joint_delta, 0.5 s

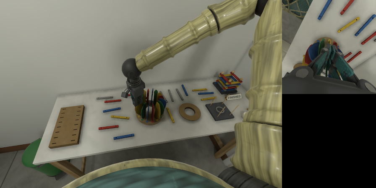R joints 125 34 46 126 -80 -61 152, 578 -123 178, 3 -9 -100, 96 29 0, 2. Torso joints 661. Base. Camera 127 -21 729, 66 -18 -73, -26 -97 0

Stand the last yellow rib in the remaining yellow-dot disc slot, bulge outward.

R496497496499494505504498
